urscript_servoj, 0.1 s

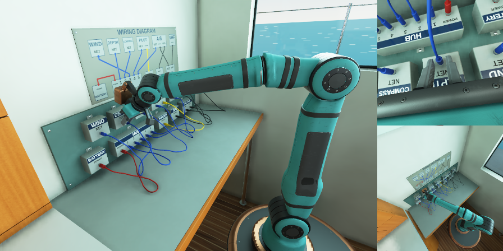R joints -20 -5 105 -23 39 32, 729 186 192, 71 0 -70, 0 100 0, 24. Camera 107 696 531, 47 -76 -44, -86 -51 -4
servoj([-0.3507, -0.0900, 1.8244, -0.4004, 0.6837, 0.5665])
rq_move(200)

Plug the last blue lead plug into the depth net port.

servoj([-0.3615, -0.1221, 1.8254, -0.3962, 0.7171, 0.5628])
